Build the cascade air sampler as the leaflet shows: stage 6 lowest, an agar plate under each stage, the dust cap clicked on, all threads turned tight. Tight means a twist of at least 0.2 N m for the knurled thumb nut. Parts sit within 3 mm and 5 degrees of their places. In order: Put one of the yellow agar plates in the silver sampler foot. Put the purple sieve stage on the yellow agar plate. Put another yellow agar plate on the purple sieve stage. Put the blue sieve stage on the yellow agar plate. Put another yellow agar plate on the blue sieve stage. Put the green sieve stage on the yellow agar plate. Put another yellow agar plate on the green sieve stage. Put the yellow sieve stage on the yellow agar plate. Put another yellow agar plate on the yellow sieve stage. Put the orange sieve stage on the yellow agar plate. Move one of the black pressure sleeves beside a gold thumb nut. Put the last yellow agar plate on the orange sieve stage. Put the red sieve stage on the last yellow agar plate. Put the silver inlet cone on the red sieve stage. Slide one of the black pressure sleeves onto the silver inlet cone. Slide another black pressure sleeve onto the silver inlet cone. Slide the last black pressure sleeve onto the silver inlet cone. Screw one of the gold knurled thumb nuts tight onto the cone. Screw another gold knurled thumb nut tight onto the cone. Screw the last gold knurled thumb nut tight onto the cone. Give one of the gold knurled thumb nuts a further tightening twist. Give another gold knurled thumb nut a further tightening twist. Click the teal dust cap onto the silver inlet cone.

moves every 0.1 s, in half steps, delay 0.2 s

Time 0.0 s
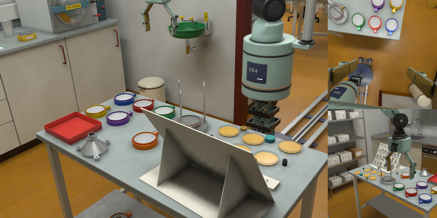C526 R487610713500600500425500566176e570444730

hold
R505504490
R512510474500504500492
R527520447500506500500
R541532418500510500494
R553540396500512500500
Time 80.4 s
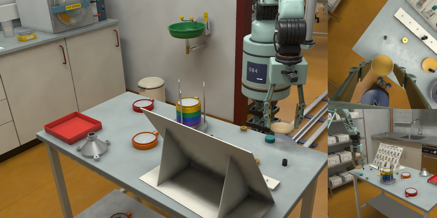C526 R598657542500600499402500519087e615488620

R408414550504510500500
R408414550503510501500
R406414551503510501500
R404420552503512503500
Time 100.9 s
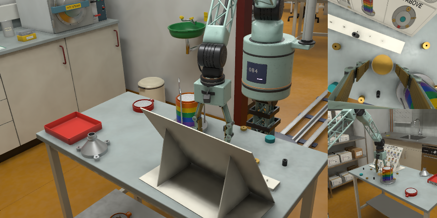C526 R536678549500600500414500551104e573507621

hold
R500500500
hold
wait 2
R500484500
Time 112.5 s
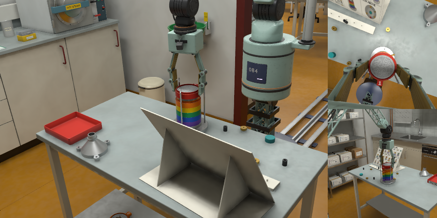C526 R515640588501600500412500548107e567474655

hold
R500504500
R500508500
R500512500
R500512500
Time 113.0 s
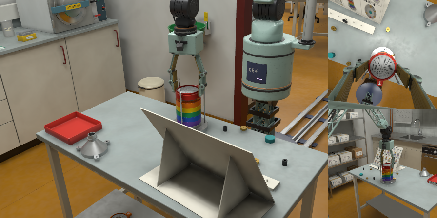C526 R515641588500600500412500548107e567475655

R500512500
R500510500
hold
hold
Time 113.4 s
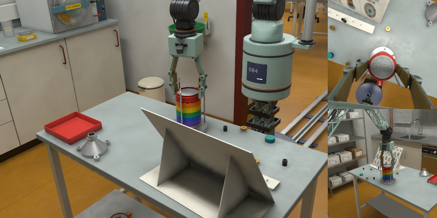C526 R515643588500600500412500548107e566476654

R500502500500500500515
hold
hold
hold
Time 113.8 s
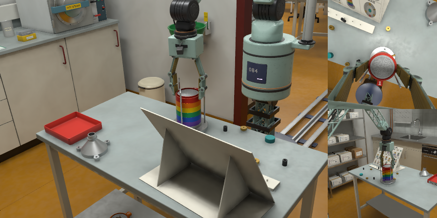C526 R515644588500600500412500548108e566476654

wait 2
R500480500
R498458501
R490420497
R473404491500498500500
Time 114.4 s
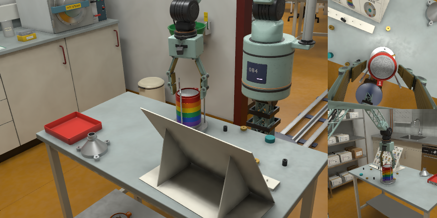C526 R515643588500600500412500548122e566476654

R434418474500486500500
R400456461502476499500
R375496452502472499500
R372514450500472500503
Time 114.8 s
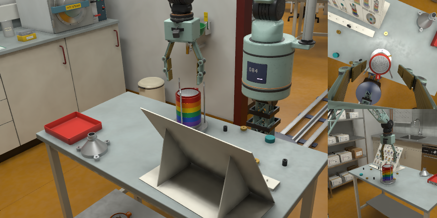C526 R509626586499600499411500545122e568471659

R372528450498470501500
R372538450499468503500
R373544452497470503500
R377546453496472506500
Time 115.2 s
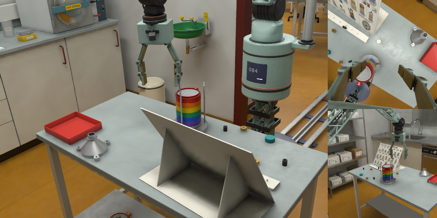C526 R484626576502600501403501526125e553487652

R383546457496474506500
R392542458496474506500
R402538462498478505500
R417534467498482505500
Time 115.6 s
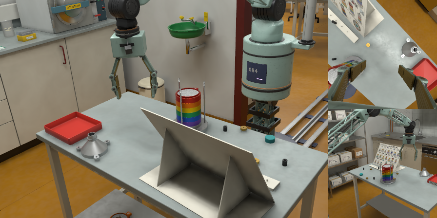C526 R459634567502600501400502505125e536511644

R427530472496484506500
R432526474495484504503
R447522478497488503500
R459520483499490503500
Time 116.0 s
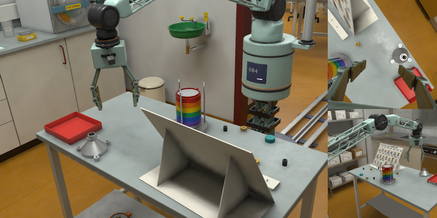C526 R442641561502600501400502491125e525536639

R470514488499492503500
R472512489499494503500
R477514490499496503500
R485510495e490594491
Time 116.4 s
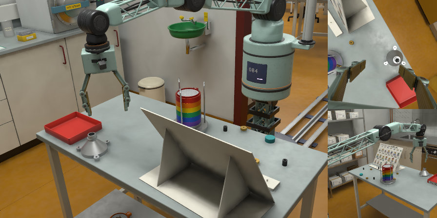C526 R433643557501600500401501483128e520557636

R494506500500498500500e495560498
hold
hold
hold
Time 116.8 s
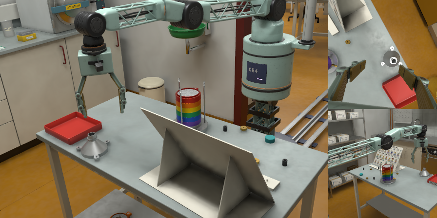C526 R430645556500600500402500481128e517574635

hold
hold
hold
hold
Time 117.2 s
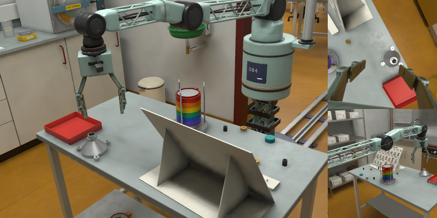C526 R430645556500600500402500481128e517574635

B508500500
B522500500
B538500500
B545500500
B544500500
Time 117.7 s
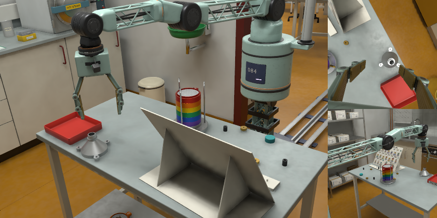C526 R426645552500600499402500481128e515574633

B533500500
B516500500
hold
hold
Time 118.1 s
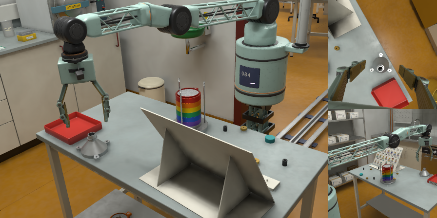C526 R416646540500600500402500481128e504574620

hold
hold
hold
hold
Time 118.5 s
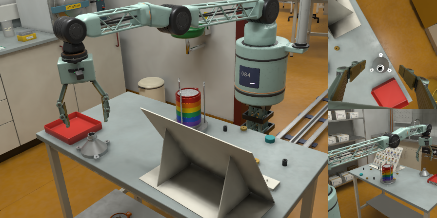C526 R416645540500600500402500481128e503574619

hold
hold
R498504505500498500500e503446507
R499508515500494500500
R500504522500492500500
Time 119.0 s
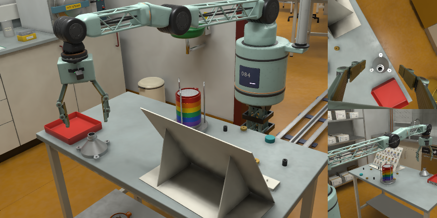C526 R416645540500600500402500481128e503574619

R497510520498492501500
R497530531498488501500
R497540544499486503500
R498542535499490503500
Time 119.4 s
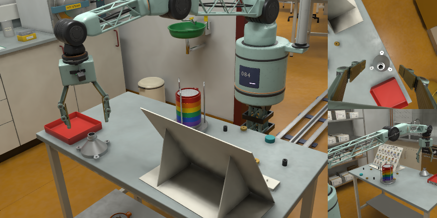C526 R416648544501600500403501475128e504559622

R500530517
R500514504
hold
R500500500500500500500
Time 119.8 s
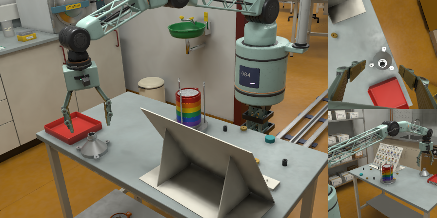C526 R416656550500600500405500469128e504548626

hold
R500504500
R498518501
R498536501
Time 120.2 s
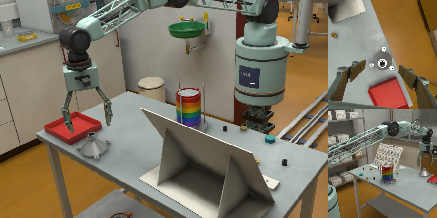C526 R416656550500600500405500469128e504548626

R497558499
R498568501
R498572501
R500568500
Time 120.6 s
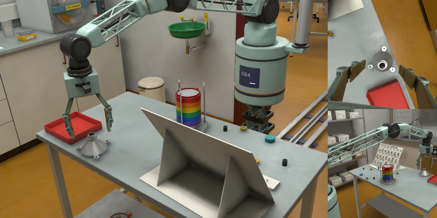C526 R416665550500600500405500469128e503552625

R499554498
R500538500
R500526500
R500520500500500500473
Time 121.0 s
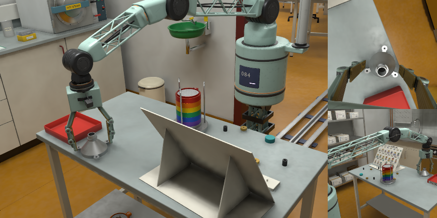C526 R416677550501600500405501469128e502560624

R500512500
hold
hold
hold
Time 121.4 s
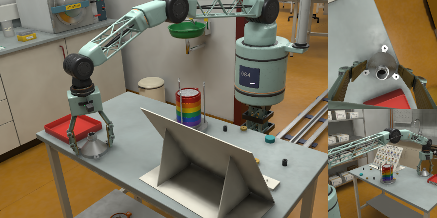C526 R416681550501600500405501469115e501563624

hold
hold
R500500500500500500494
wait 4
R500484500
R500468500
R505444502
R515430505
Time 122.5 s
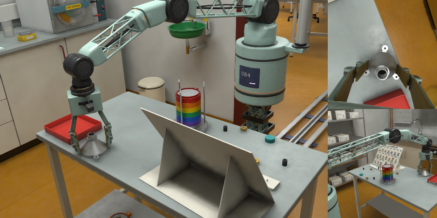C526 R416680551501600500405501469106e501562624

R535426512500508500500
R553426521500514500500
R566430526502518499500
R575426529503520497500
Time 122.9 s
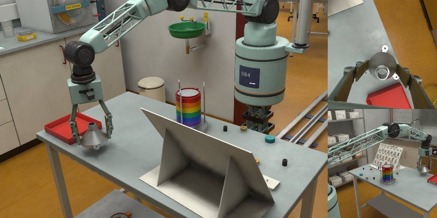C526 R419668552500600499404500471106e504548626

R582428531503522497500
R590424534503524497500
R595420536503524497500
R598416538502526495500
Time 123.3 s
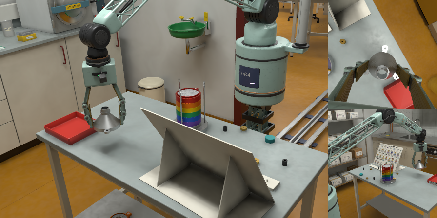C526 R434654557498600499401498485106e514520630

R598418538504526494500
R600424539504526494500
R604432537504524494500
R610444542504526494500
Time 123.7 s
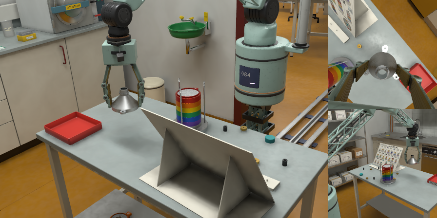C526 R453638565497600498400498504106e529494638

R614456542504526494500
R618470545504526494500
R620482546504526494500
R620492546502526495500
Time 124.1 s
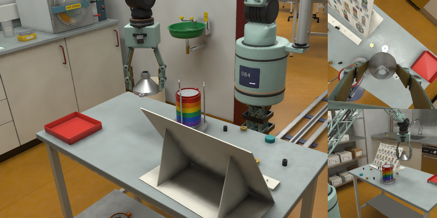C526 R476626574498600498403498522106e545475645

R618498545502524495500
R605498539502520495500
R587498531504518494500
R560498522504512494500
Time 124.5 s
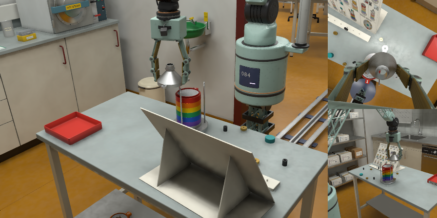C526 R500624583498600498408498540106e559462652

R537502514502508495500
R517502504
hold
hold
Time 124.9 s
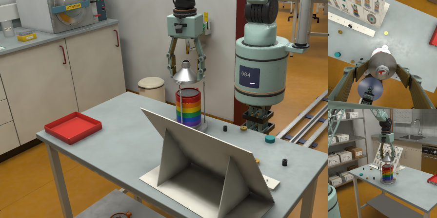C526 R514624589499600499413499548106e567457656

hold
hold
R500512500
R500526500
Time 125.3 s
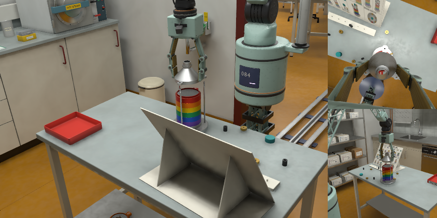C526 R515624589500600500413500549106e566457655

R500534500
R500530500
R500526500
R500522500
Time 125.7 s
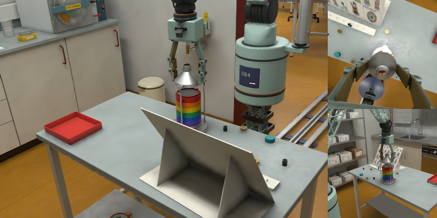C526 R515629589500600500413500549106e565459653

R500520500
R500520500
R500520500
R500520500
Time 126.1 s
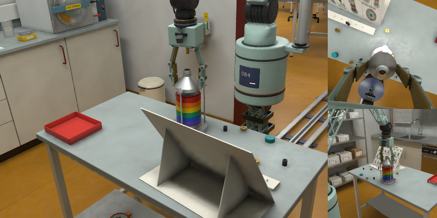C526 R515634589500600500413500549106e563461651

R500520500
R500518500
hold
hold
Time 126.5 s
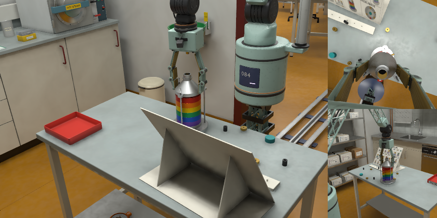C526 R515638589500600500413500549106e561463649

R500500500
hold
R500500500500500500514
hold
hold
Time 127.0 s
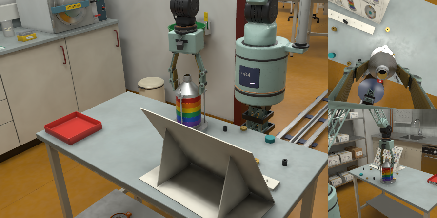C526 R515639589500600500413500549106e561464648

hold
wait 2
R500480500
R502456499500500500493
R514418497500504500500
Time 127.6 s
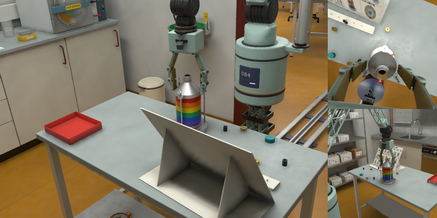C526 R515639589500600500413500549120e561464648

R531394490500510500475
R559388482502518499500
R582406475502522499471
R605454466502524499500
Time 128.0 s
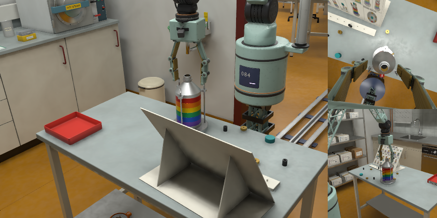C526 R518625588500600499414500551109e568457655

R613506465501526497474
R599564469501528497500
R574604476500528496471
R556628485500528496500
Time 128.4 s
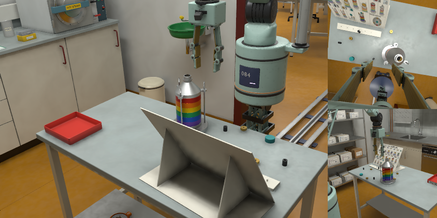C526 R537613582498600499424499565071e582450658

R545634489499526496490
R531638492497518497500
R519636495
R507624497497502499500
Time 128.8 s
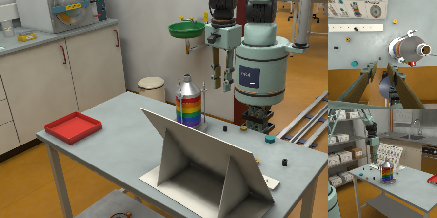C526 R550637578499600501438498579040e582459642

R504606500
R501576502
R501548502
R501522502
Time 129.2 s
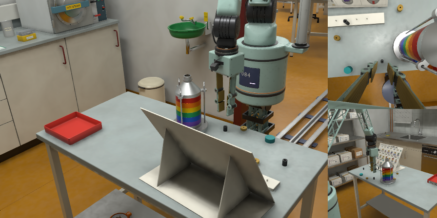C526 R552662577500600501441499581040e576473626

hold
hold
hold
R500514500
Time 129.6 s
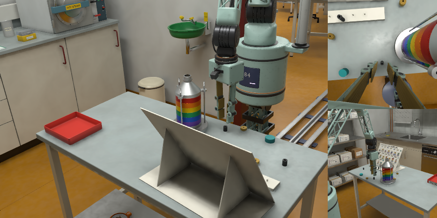C526 R552668577500600500441500581040e574477623

R501530497
R501542497
R502542499
R500532500
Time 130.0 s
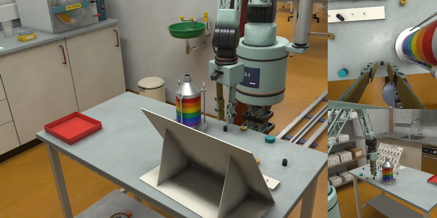C526 R552671577500600500441500581040e573479621

R500522500500500500469
R500510500
hold
hold
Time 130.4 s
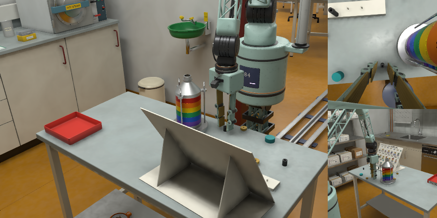C526 R553677577500600500441500581040e571484617

hold
hold
hold
R500500500500500500493
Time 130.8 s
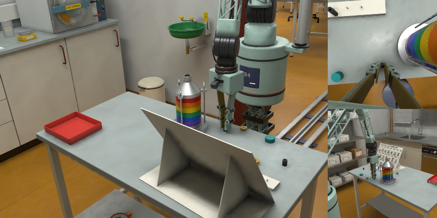C526 R553678577500600500441500581016e571484617

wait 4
R500486500
R500468500
R500446500
R500434500
R500410500
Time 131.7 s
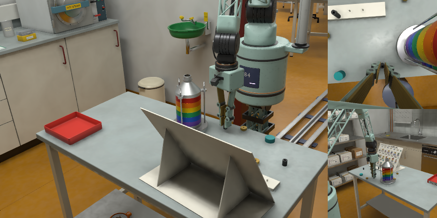C526 R553674577500600500441500581016e572482619

R500388500
R501376502
R496374501502502499500
R484380508501514497500
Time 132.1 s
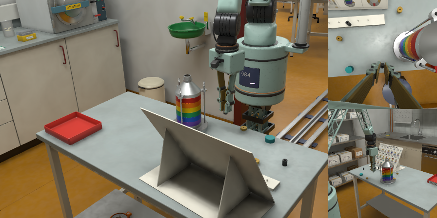C526 R553654577499600499441500581016e577470630

R466386517501530497500
R443406530501548497500
R427428539504562499500
R425456539504562499500
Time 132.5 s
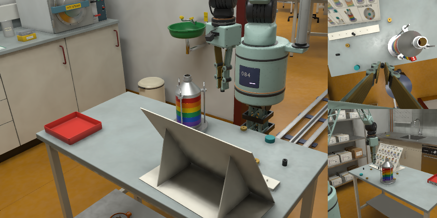C526 R548630579500600498453501588016e583456646

R434478536504552500500
R452494527503536501500
R468500517501522504500
R486500508501512504500
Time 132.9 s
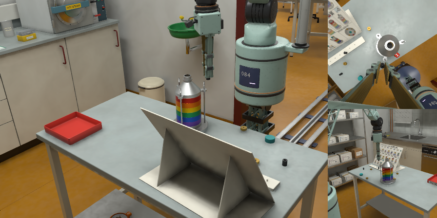C526 R536622586501600499488501599016e578452656

R494500502
hold
hold
R500508500
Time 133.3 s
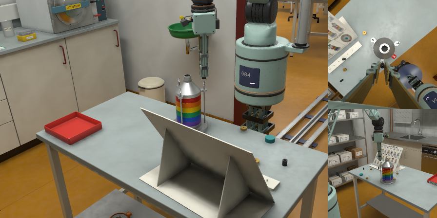C526 R532621589500600500499500600016e577452657

R500514500
R500520500
R502520499
R500520500
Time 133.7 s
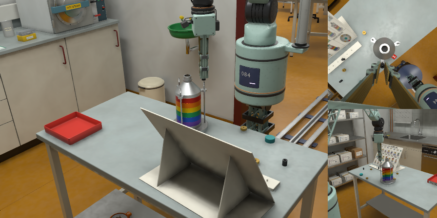C526 R531623589500600500499500600016e576453657

R500520500
R500520500
R500520500
R500520500
